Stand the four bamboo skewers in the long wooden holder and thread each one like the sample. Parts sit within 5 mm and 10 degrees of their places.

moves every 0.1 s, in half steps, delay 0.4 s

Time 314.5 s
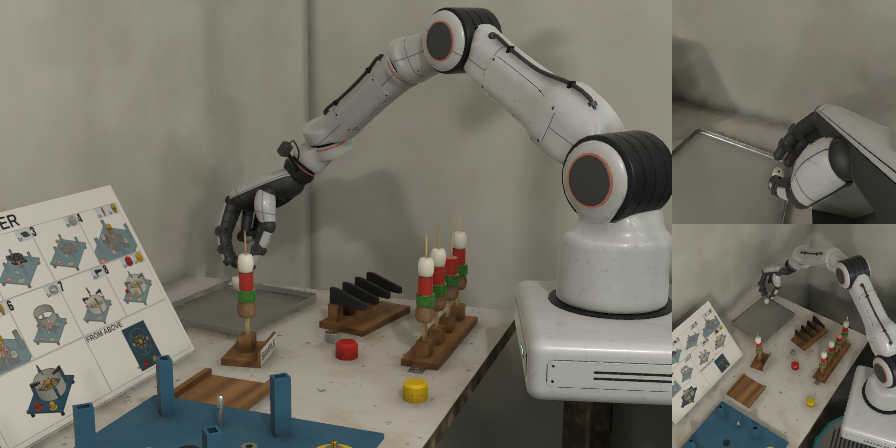C512 R455612691482593469415501553025t522543677i533589678m509589678r486557594l469555585e554507623

hold
hold
R504498498
R504496500
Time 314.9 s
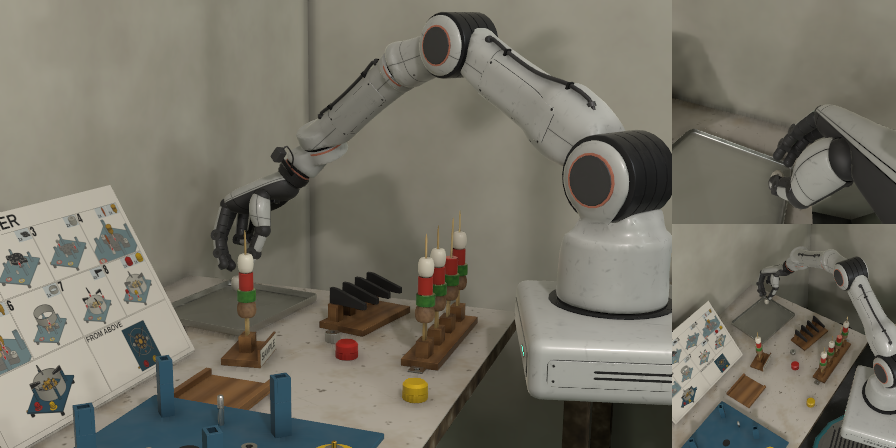C512 R454613692482594471416500553025t522543677i533589678m509589678r486557594l469555585e552508623

R504496498
hold
hold
hold
R502510499
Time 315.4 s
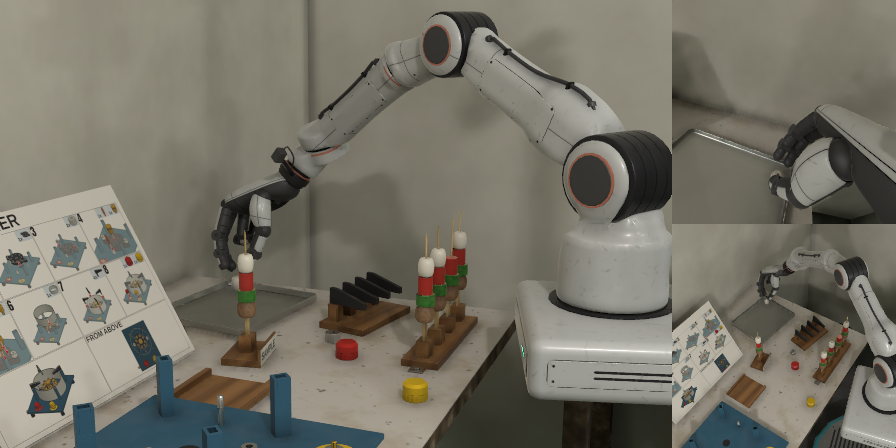C512 R454613692482594472416500554025t522543677i533589678m509589678r486557594l469555585e553508623

R503524501
R504530500
R504524498
R504522498
R502520499
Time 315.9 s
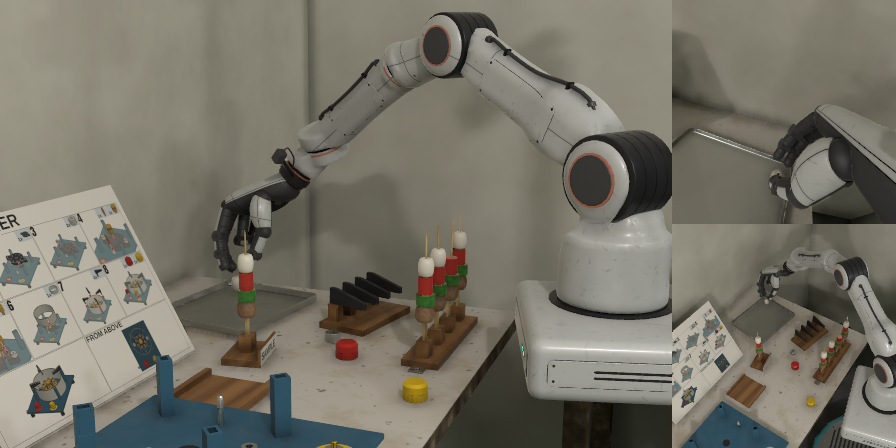C512 R454615692482594472416500554025t522543677i533589678m509589678r486557594l469555585e552508624

R500510500
R501500497
R503500496
Rt500503500i500496500m500498501
